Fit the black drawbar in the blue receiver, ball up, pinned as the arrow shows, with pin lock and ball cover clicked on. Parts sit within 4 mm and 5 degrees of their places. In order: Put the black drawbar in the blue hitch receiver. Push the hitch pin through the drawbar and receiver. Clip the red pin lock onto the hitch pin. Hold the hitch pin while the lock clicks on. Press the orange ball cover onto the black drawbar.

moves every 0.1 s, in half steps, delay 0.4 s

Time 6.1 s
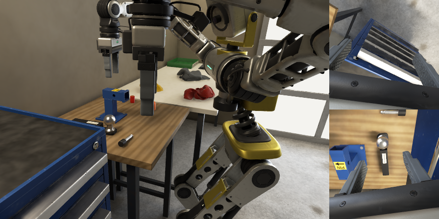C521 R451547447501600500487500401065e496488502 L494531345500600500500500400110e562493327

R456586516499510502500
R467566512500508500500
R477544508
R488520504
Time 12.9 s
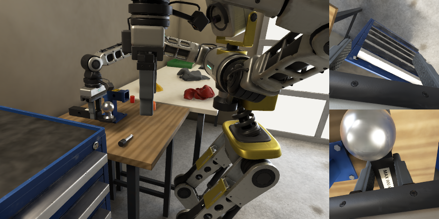C521 R433588453501600500472500404032e485515500 L494531345500600500500500400110e562493327

hold
R502486501
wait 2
R504486500
R523482497
R546480493499502502500e507464520
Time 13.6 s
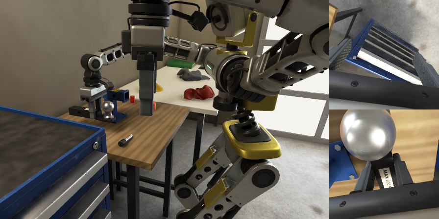C521 R433587453501600500472500404032e485515500 L494531345500600500500500400110e562493327

R574476490e512452529
R595472490e517446533
R607468488500500500500e523440529
R610468490500502500500e523444523
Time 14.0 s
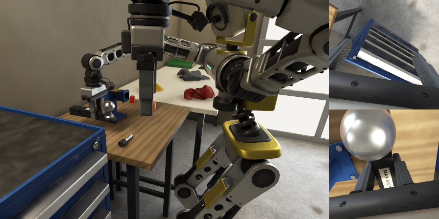C521 R436587452500600500472500404032e485512503 L494531345500600500500500400110e562493327

R611468494e525448519
R611468499500502500500e527450518
R609468509e530450521
R606470522498502499500e534452527
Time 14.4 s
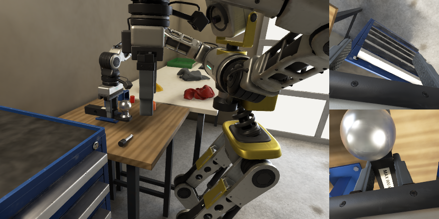C521 R456584450500600500471500404032e490501509 L494531345500600500500500400110e562493327

R593472548e539458547
R575474570500502500500e542468565
R545476579e540480575
R520480576500502500500e536494574
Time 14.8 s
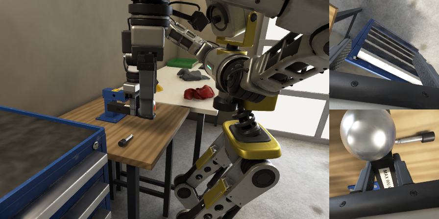C521 R480580451500600500469500405032e496490514 L494531345500600500500500400110e562493327

R494484556e526504556
R479488535e515506530
R481488514
hold
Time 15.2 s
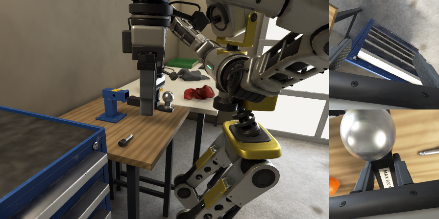C521 R493576465500600500468500405032e504486529 L494531345500600500500500400110e562493327

R500488500
hold
hold
hold
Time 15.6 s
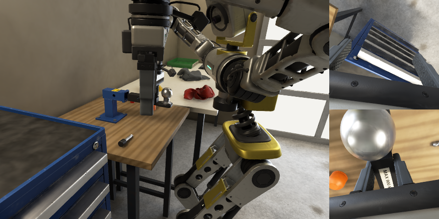C521 R491576471500600500468500405032e505487533 L494531345500600500500500400110e562493327

R498490499
R499490497
hold
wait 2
R494490504
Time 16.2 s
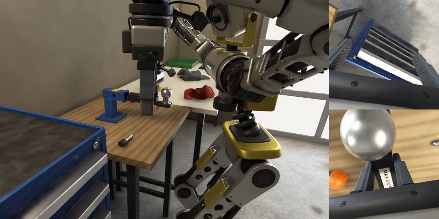C521 R490576471500600500467500405032e505487533 L494531345500600500500500400110e562493327

R484492506
R479492509
R477490508
R467488512
R454488516
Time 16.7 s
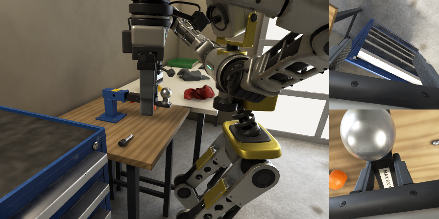C521 R489576472500600500468500405032e505488534 L494531345500600500500500400110e562493327

R445490518
R442488519e495510502
R442488519e492516503
R443488517e487530510
